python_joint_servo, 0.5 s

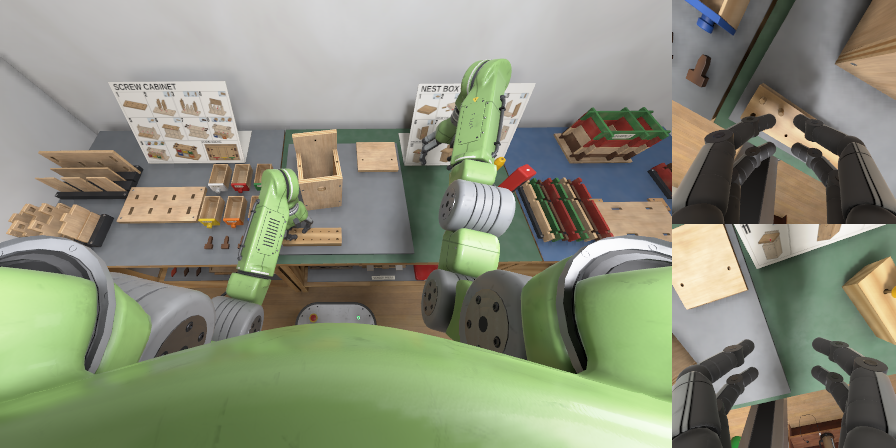R joints 15 17 74 15 131 134 -140, 584 -327 213, 0 1 -100, -25 -97 -1, 64, tips 18 -40 146, 18 40 146, -18 40 146, -18 -39 146. L joints -12 -47 88 59 137 124 -88, 395 131 88, 0 0 -100, 55 -83 0, 19, tips 19 18 147, 18 -17 146, -18 -17 146, -18 17 146. Torso joints 796. Base. Head 0 65. Camera 94 -1 781, 42 0 -91, 0 -100 0
right.servo_j([0.255, 0.288, 1.292, 0.263, 2.281, 2.339, -2.440])
right.gripper.move(0.064)
right.move_thumb(0.018, -0.040, 0.146)
right.move_index(0.018, 0.040, 0.146)
right.move_middle(-0.018, 0.040, 0.146)
right.move_ring(-0.018, -0.039, 0.146)
left.servo_j([-0.207, -0.827, 1.539, 1.027, 2.388, 2.164, -1.531])
left.gripper.move(0.019)
left.move_thumb(0.019, 0.018, 0.147)
left.move_index(0.018, -0.017, 0.146)
left.move_middle(-0.018, -0.017, 0.146)
left.move_ring(-0.018, 0.017, 0.146)
torso.move(0.796)
base.move(0.000, 0.000, 0.000)
head.move(-0.001, 1.136)

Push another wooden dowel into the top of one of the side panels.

right.move_thumb(0.019, -0.041, 0.147)
right.move_middle(-0.018, 0.041, 0.146)
right.move_ring(-0.018, -0.040, 0.146)
left.servo_j([-0.202, -0.823, 1.499, 1.040, 2.409, 2.128, -1.488])
left.move_thumb(0.019, 0.017, 0.147)
left.move_index(0.018, -0.017, 0.147)
left.move_middle(-0.018, -0.018, 0.146)
